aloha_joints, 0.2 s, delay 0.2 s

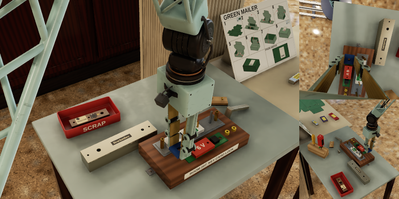R joints -27 36 117 0 27 26, 635 306 126, 1 0 -100, -2 100 0, 41. Torso joints 152. Base. Camera 241 -161 778, 42 66 -63, 84 -54 0
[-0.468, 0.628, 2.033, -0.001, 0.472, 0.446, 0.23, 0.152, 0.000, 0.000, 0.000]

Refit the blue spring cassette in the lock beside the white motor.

[-0.528, 0.648, 1.899, -0.001, 0.595, 0.503, 0.21, 0.152, 0.000, 0.000, 0.000]
